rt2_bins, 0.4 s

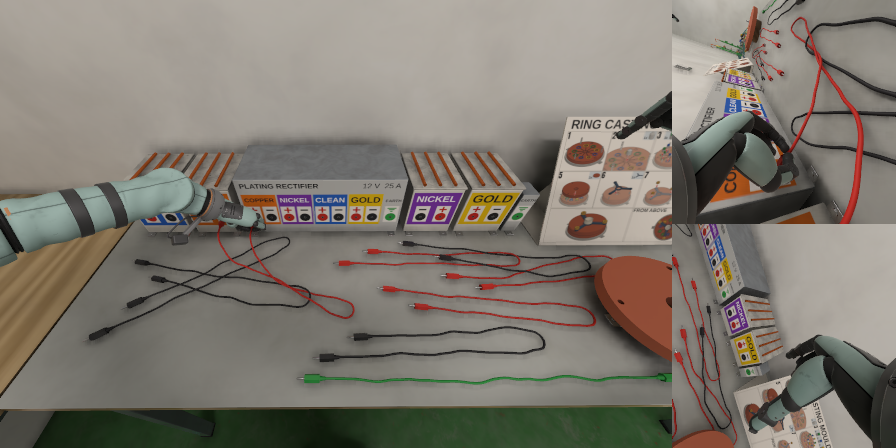R 471 -410 343, 11 -27 -96, 93 36 0, 61, tips 13 -11 103, 13 89 104, 5 37 63. L 611 201 49, 41 0 -91, -1 100 0, 0, tips 15 -30 91, 16 -45 93, 6 -37 59. Base. Head 0 34. Camera 184 -1 507, 70 0 -72, 0 -100 0

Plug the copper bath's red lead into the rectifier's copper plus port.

0 128 128 128 128 128 128 64 128 128 128 128 128 128 128 128 128 131 128 128 128 128 128 254 129 127 127 129 129 127 128 128 125 128 128 128 128 128
